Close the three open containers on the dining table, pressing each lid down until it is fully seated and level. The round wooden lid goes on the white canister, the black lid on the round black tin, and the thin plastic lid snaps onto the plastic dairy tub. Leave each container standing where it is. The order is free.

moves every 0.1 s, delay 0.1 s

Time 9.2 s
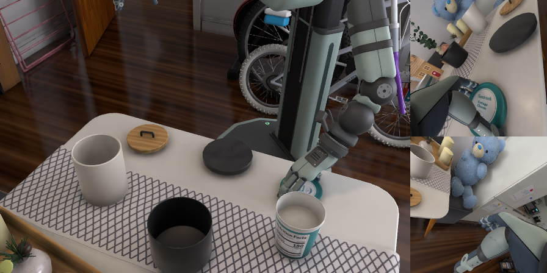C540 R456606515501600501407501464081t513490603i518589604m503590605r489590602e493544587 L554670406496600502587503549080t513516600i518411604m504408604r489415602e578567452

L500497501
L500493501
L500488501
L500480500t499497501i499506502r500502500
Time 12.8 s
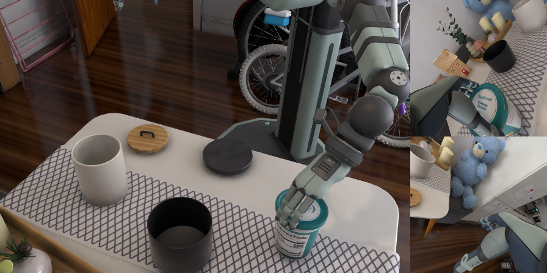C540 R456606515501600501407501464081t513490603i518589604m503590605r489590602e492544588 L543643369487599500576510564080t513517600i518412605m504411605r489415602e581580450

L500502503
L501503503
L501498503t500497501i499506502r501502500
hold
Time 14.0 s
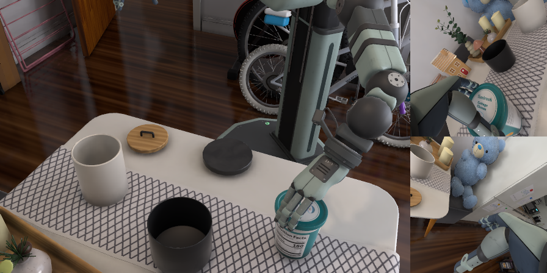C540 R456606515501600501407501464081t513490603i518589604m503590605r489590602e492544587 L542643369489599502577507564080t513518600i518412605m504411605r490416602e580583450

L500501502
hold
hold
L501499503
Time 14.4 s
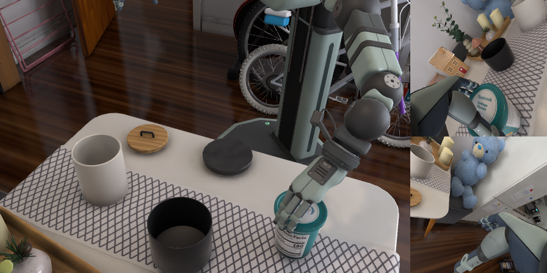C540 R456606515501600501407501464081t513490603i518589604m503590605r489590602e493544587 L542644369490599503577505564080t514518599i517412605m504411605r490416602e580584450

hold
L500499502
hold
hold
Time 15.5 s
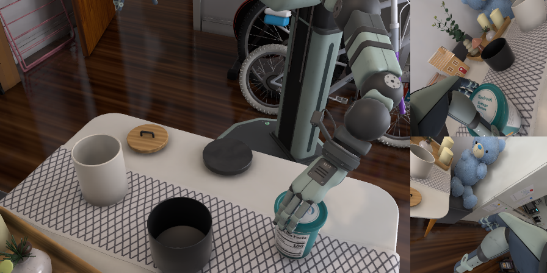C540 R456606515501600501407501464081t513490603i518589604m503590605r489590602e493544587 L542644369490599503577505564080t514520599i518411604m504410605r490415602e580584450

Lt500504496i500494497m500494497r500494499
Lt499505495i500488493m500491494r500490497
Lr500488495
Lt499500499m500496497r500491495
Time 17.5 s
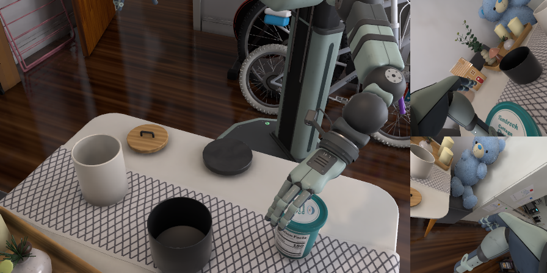C540 R456606515501600501407501464081t513490603i518589604m503590605r489590602e492544588 L537634362475595483569530566080t513519599i517410604m503402600r490402597e580578450

L501503503t500491504i500504500m500511504r500511504
L502504504t500494503m500510502r500510502
L502504504t500494502m500503501r500504500
L501503503t500498501m500503501r500503500
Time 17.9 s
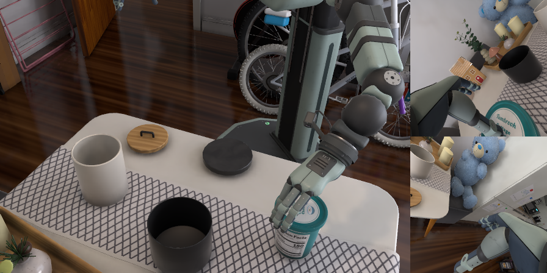C540 R456606515501600501407501464081t513490603i518589604m503590605r489590602e492544588 L537637362475595483569530566079t513509604i517420607m504414605r490415602e580579450

L501502503t500497501
L500501504t500496501i501495499
L500502504t500482503i500502500m500505500
L501504503t501466502i500513501m500510500
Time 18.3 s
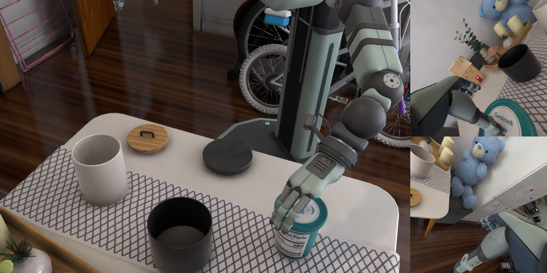C540 R456606515501600501407501464081t513490603i518589604m503590605r489590602e492544587 L537637362475595483569530566077t512507604i517419607m504416606r490416602e580580450

L501505502t502460500i500518501m500512499
L500506502t501472499i500512500m500507500
L500505501t500525497i500486498m500492500
L501502503t499540496
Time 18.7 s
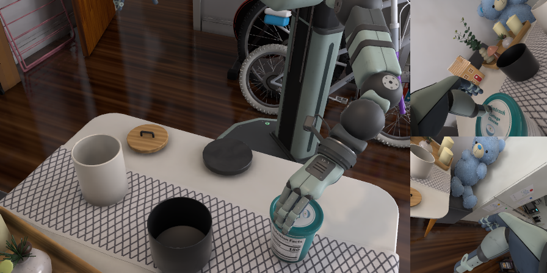C540 R456606515501600501407501464081t513490603i518589604m503590605r489590602e493544587 L537639362475595483569530566028t514472606i517435608m504427605r490416602e580581450

L502504504t499544494
L503509504t499540491
L505512503t499534490
L506514503
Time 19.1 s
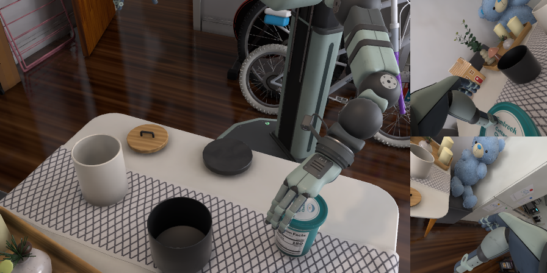C540 R456606516501600500407501465081t513490603i518589604m503590605r489590602e493544587 L535637362474595482569531565072t513501605i517417606m504417605r490416602e579582450

L506515503t499524491
L507517503
L507518503t499514493
L501500500500500500500t499511495
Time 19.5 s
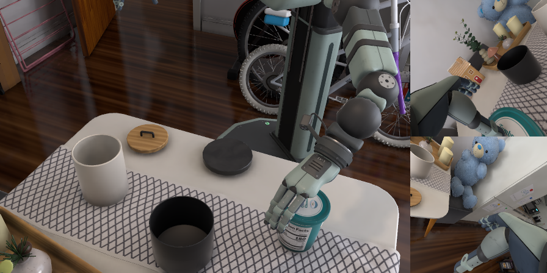C540 R456606516501600500407501464081t513490603i518589604m503590605r489590602e493544587 L535638362475595483570529566080t513515601i517417606m504417605r490416602e579582450

Lt499505497
Lt500499500
Lt500488505
R500499504 L500497504t500484506
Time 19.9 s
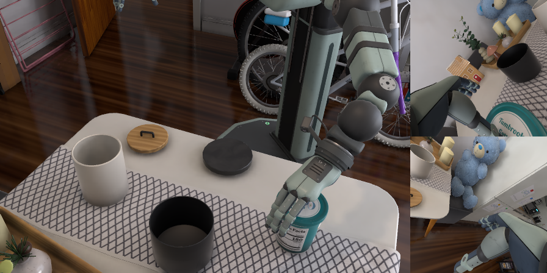C540 R457606515501600501407501464081t513490603i518589604m503590605r489590602e493544587 L536638362476596484570528566080t513521599i517417606m504417605r490416602e579582450

Lt499482505
Lt500485503
Lt500489501
Lt500495499
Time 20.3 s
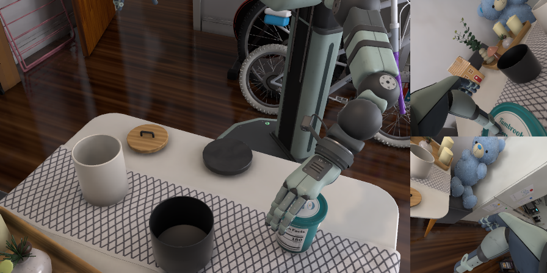C540 R456606515501600501407501465081t513490603i518589604m503590605r489590602e493544587 L535638362475596484570529566078t512507604i517417606m504417605r490416602e579582450

Lt499496498
L500500502t499500499
Lt500499500
hold
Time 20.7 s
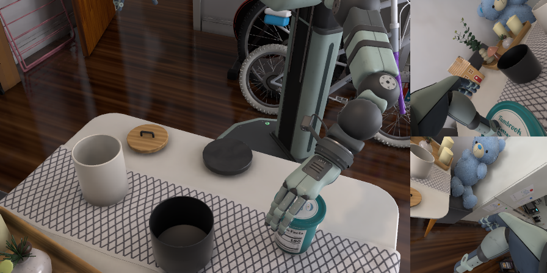C540 R456606515501600501407501465081t513490603i518589604m503590605r489590602e493544587 L535638362476596484570529566074t512503603i517417606m504417605r490416602e579582450

R501499502
Lt500500501
hold
hold
R500500512e498495509 L494492509500499500500t500493501i500501500m500502500r500503500
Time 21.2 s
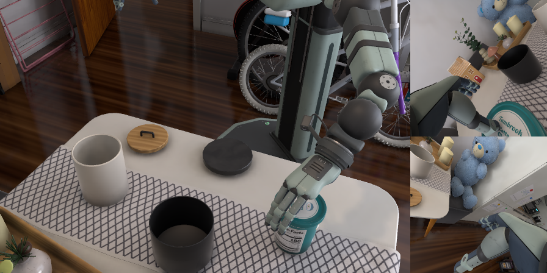C540 R457606516501600501407501464081t513490603i518589604m503590605r489590602e493544587 L535638362476596484570529566073t512503604i517417606m504417605r490416602e579582450

R499500524e495489520 L488485516500497500500t500490501i500504500m500506500r500506500
R497499536e491488530 L480485527499495501500t501488501i500507500m500509500r500509500
R496499544 L473492537499493500500t500488500i500510499m500511500r500511500e469452516
R496500546 L470499541500492499500t500488500i500509499m500511500r500511500e465461518
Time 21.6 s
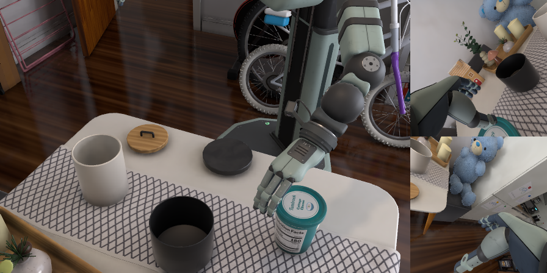C540 R455606532501600500407501464081t513490603i518589604m503590605r489590602e489539601 L525633374477595481564530571050t513489605i517426606m504427605r490427602e570561455

R497500544 L470506541501492499500t500489500i500509500m500511500r500511500
R498499539 L470509540501493500500t500492500i501509500m500511500r500511500
R498500535 L469509540500493500500t500498500i501510500r500505500
R498500528 L468509541500493500500t500497500i500505500m500505500r500505500
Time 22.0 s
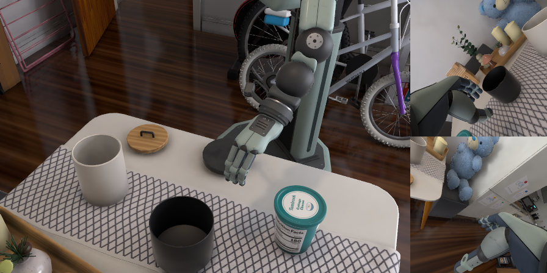C540 R454606546501600500407501464081t513490603i518589604m503590605r489590602e486537618 L513637389479595479556529578031t513481605i518436605m504438605r490438602e557549464

R499500521 L467509541501493500500i500505500m500504500r500504500
R500500512 L468508540501492499500i500502500m500501500
L468508540500492499500t501488497i500508499m500505499
L468508540500493500500t500499500i500502500m500501500
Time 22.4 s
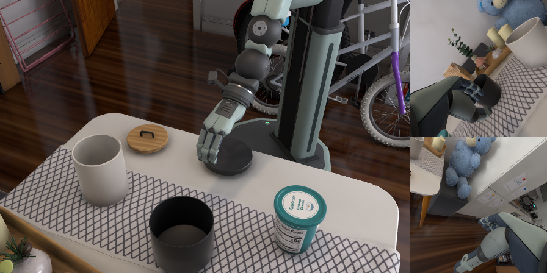C540 R454606552501600501407501465081t513490603i518589604m503590605r489590602e486537623 L499641407482596477546529584023t513477604i518441605m504442605r490442602e544546473

L469508539500493500500t500502500i500501500
L468508539500493500500
L468508540500492500500
L468508540500492500500
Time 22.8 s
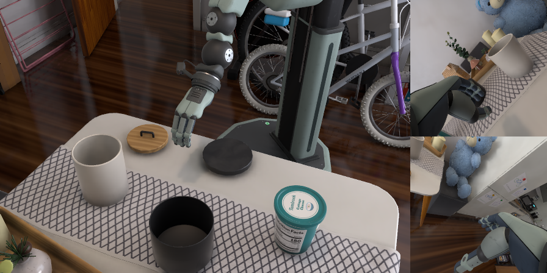C540 R454606552501600501407501465081t513490603i518589604m503590605r489590602e486537623 L483645427485596476535528589024t513479604i518442605m504443605r490442602e530548484

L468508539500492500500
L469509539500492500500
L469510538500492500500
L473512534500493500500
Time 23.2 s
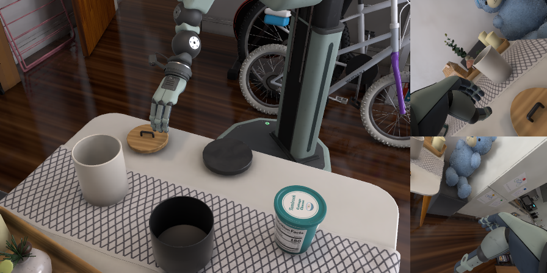C540 R454606552501600501407501465081t513490603i518589604m503590605r489590602e486537623 L470649442487596475526528592024t513479604i518442605m504443605r490442602e518555497

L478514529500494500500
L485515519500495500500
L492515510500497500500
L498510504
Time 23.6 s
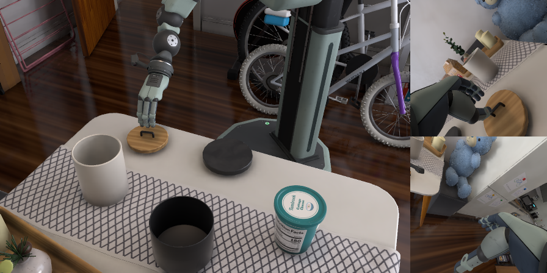C540 R454606552501600501407501465081t513490603i518589604m503590605r489590602e486537623 L463656451489596474519528594024t513479604i518442605m504443605r490442602e511564503

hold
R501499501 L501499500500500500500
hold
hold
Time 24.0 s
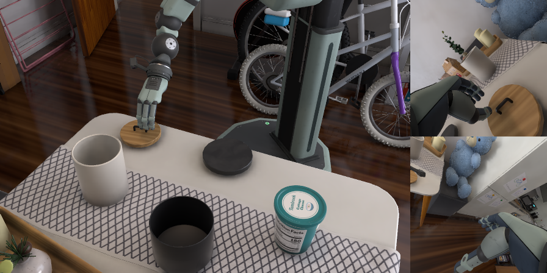C540 R454606552501600501407501464081t513490603i518589604m503590605r489590602e486537623 L463657451490596474519528594024t513479604i518442605m504443605r490442602e511565504

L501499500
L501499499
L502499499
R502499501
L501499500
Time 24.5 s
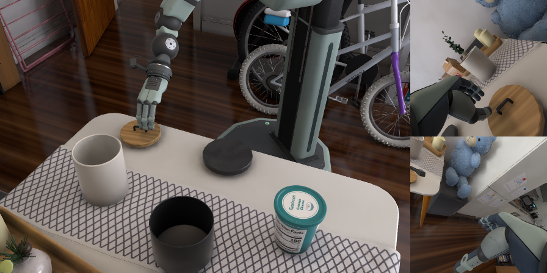C540 R454606552501600501407501465081t513490603i518589604m503590605r489590602e486537623 L463657451490596474519528594024t513479604i518442605m504443605r490442602e511565503

hold
hold
L497494504500498500500
L492490508500496500500
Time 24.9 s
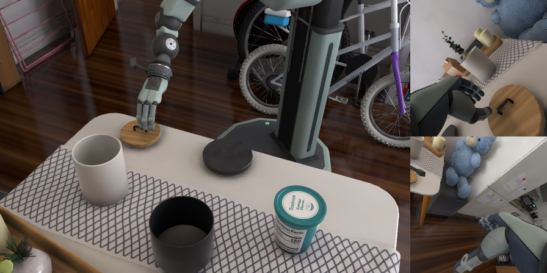C540 R454606552501600501407501465081t513490603i518589604m503590605r489590602e486537623 L462656452490596474517528595024t513479604i518442605m504443605r490442602e511565504

L489492511501495500500
L489498512501494500500
L493505508500495500500
L498509503500497500500
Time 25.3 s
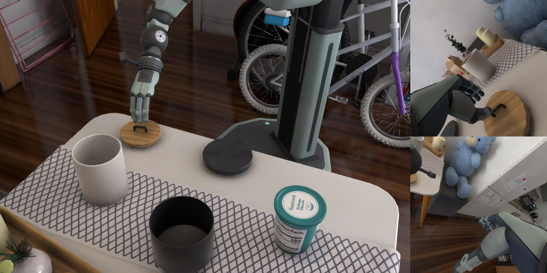C540 R454606552501600501407501465081t513490603i518589604m503590605r489590602e486537623 L458656456492596474510527596024t513479604i518442605m504443605r490442602e509568508

hold
L501501500500499500500
hold
hold
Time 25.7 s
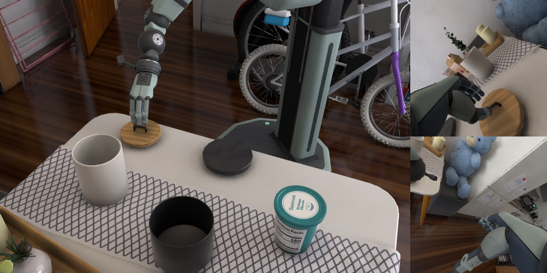C540 R454606552501600501407501464081t513490603i518589604m503590605r489590602e486537623 L458657456493596474508527596024t513479604i518442605m504443605r490442602e508570508

hold
L501502500500501500500
L500504500
L500504500
L501504500
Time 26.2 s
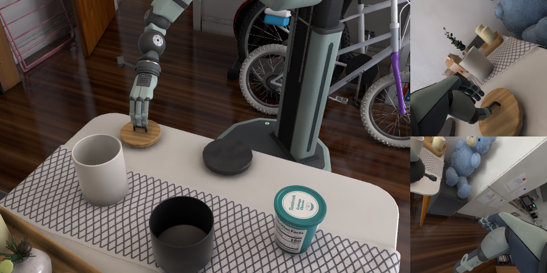C540 R454606552501600501407501465081t513490603i518589604m503590605r489590602e486537623 L458658456493596474509527596024t513479604i518442605m504443605r490442602e508571508

L501504500
L501504500
L501505501
L501505501
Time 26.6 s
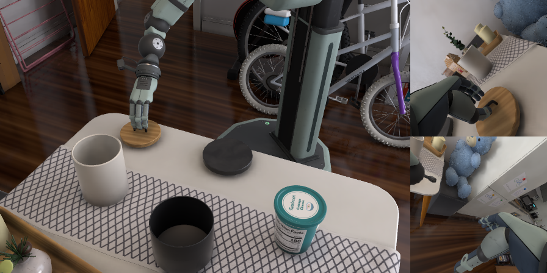C540 R454606552501600501407501465081t513490603i518589604m503590605r489590602e486537623 L458661455493596474509527596024t513479604i518442605m504443605r490442602e507573508

L501504501
L501503500
L501503500
L501503500
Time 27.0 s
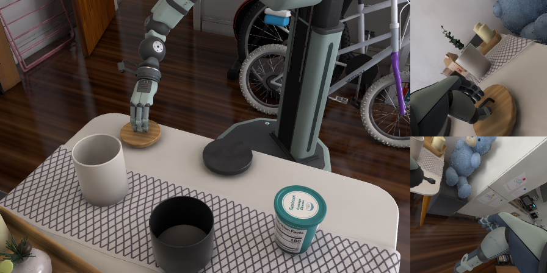C540 R454606552501600501407501465081t513490603i518589604m503590605r489590602e486537623 L458663456493596474509527596024t513479604i518442605m504443605r490442602e507575508

L501503500
L501499500
hold
hold
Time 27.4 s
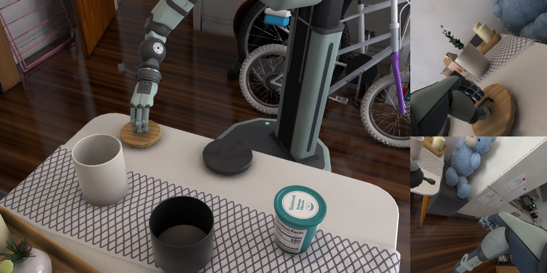C540 R454606552501600501407501465081t513490603i518589604m503590605r489590602e486537623 L457663456493596474509527596024t513479604i518442605m504443605r490442602e507575508

hold
L502499501
hold
Lt500499500i500502500m500502500r500502500
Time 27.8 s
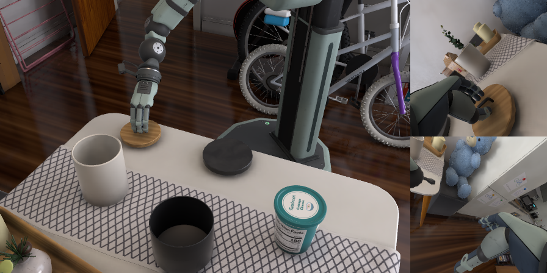C540 R454606552501600501407501464081t513490603i518589604m503590605r489590602e486537623 L458663456493596474509527596024t513479604i518442605m504443605r490442602e507575508

L501500501t500496500i500505500m500505500r500505500
L501501501m500505500
L501501500t500496500i500505500m500505500r500505500
Lt500497500i500505500m500505500r500505500
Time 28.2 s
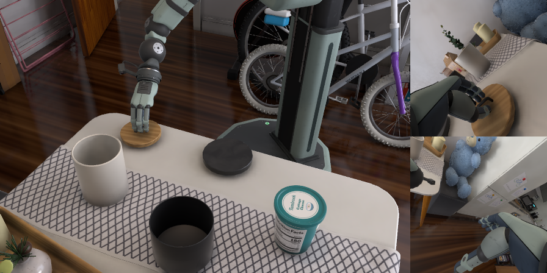C540 R454606552501600501407501465081t513490603i518589604m503590605r489590602e486537623 L458663456493596474509527596015t513475604i518447605m504448605r490447602e507575508

Lt500497500i500505500m500505500r500505500
L501500500t500497500i500505500m500505500r500505500
Lt500497500i500505500m500505500r500505500
Lt500497500i500505500m500506500r500505500
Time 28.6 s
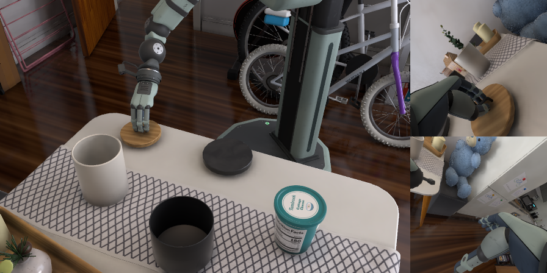C540 R454606552501600501407501465081t513490603i518589604m503590605r489590602e486537623 L458664456493596474509527596005t513471604i518454606m504454606r490454602e507576508

Lt499496501i500505500m500503500r500505500
Lt499496500m500500499
Lt500497499i499503499m500503499r500501499
Lt501492496i499506497m500505497r500502499
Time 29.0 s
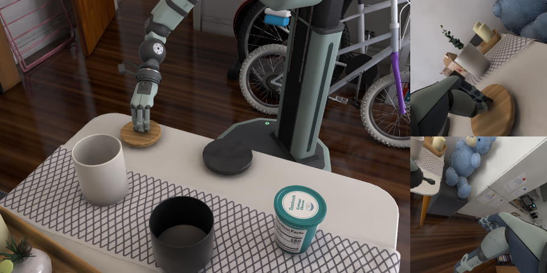C540 R454606552501600501407501464081t513490603i518589604m503590605r489590602e486537623 L458664456493596474509527596002t513470605i518456606m504455606r490456602e507576508

Lt501487494i499508496m500507497
Lm500505498
Lt501487495
L501497500t501489496i499508497r500502499
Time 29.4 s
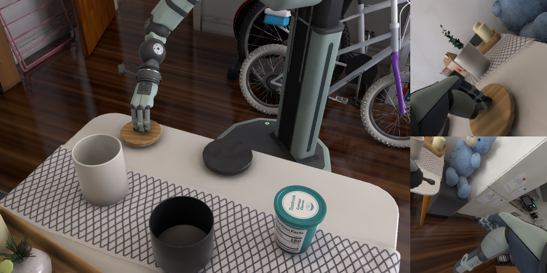C540 R454606552501600501407501465081t513490603i518589604m503590605r489590602e486537623 L458664456493596474509526596000t513468603i517457605m503458605r489457602e507576508

L501493500
L501487500
L501479498500502500500
L500469494500504500500
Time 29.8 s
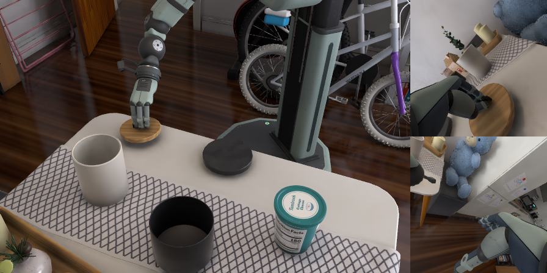C540 R454606552501600501407501465081t513490603i518589604m503590605r489590602e486537623 L458659455492596474510527596000t514468603i517457605m503458605r489458602e508571508

L498459490500507500500
L497455485500509500500
L497455482500511500500
L496457477500511500500t499489497
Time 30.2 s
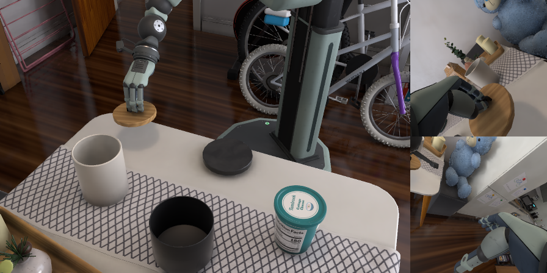C540 R454606552501600501407501464081t513490603i518589604m503590605r489590602e486537623 L455638448488596475525527593000t514468603i517457605m503458605r489458602e514555504

L494461471500512500500
L492470465500513500500
L490481459500512501500
L489490455500511501500i500510496
